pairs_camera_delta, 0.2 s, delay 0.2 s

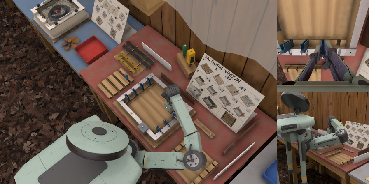R 207 126 1576, 12 52 85, 76 -59 25, 11. Base. Camera 1520, -12 -52 -85

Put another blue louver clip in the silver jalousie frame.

position x=+2 y=+2 z=+1 grip=-11
